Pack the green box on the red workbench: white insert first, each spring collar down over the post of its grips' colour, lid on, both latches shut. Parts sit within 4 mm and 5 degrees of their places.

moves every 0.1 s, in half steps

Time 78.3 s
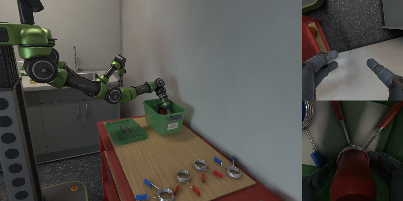C519 R526640557499600500433500574051t500466645i512534646m488533646e445585517 L439614677500600499497501600053t500536646i512465647m488465647e386608613

Rt500512498i500489498m500489498
Rt500501500i500500501m500499500
Rt500499500i500502500m500502500
Rt500498500i500503500m500503500
Rt500498500i500503500m500503500
hold
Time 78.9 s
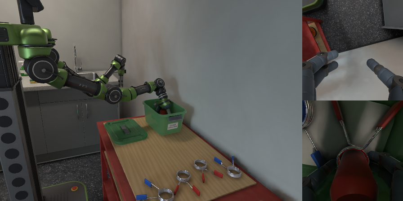C519 R526640557499600500433500574057t500462645i512537646m488535646e445585517 L439614677500600499497501600053t500536646i512465647m488465647e386608613

Ri500502500m500503500
Ri500502500
R498480497i500502500
R498448497i500502500
R498404497i500501500
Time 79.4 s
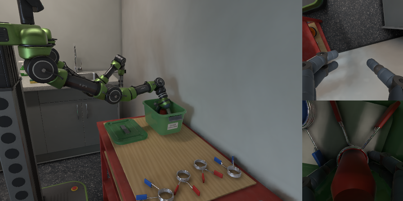C519 R525638557499600499433500574059t500462645i512539646m488538646e445585517 L439614677500600499497501600053t500536646i512465647m488465647e386608613

R500364497i500499500
R500338497502502499500t500499500i500499500
R502326496503502498500
R514344492514514489500
R536382488534534475500m500501501
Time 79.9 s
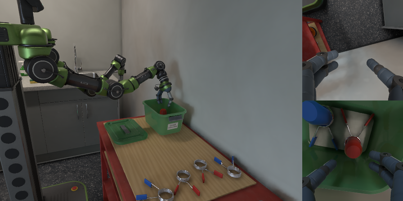C519 R526612557501600501434500575060t500461645i512538646m488538646e448578519 L439614677500600499497501600053t500536646i512465647m488465647e386608613

R559424479551556462500
R573456468564570455500
R579470452568578454500
R580474436569584456500
R576472421570586460500
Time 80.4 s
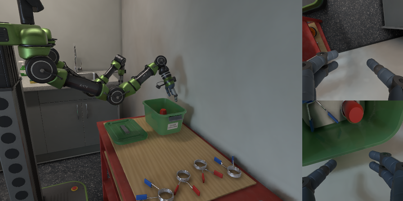C519 R541598551537587531472479593061t500461645i512538646m488539647e449585510 L439614677500600499497501600053t500536646i512465647m488465647e386608613

R571468408570588463500
R566468394568588467500
R559468382566588471500
R552472372563586474500
R544476365561584475500
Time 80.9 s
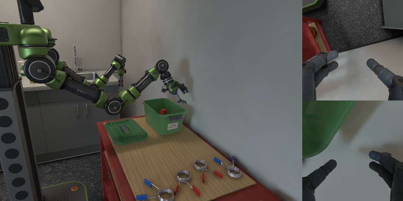C519 R555591531575559531516439577061t500461645i512538646m488539647e450594498 L439614677500600499497501600053t500536646i512465647m488465647e386608613

R535480359559584479500
R527484355556582481500
R519490354554580485500
R512494352552580486500
R505500352550578487500
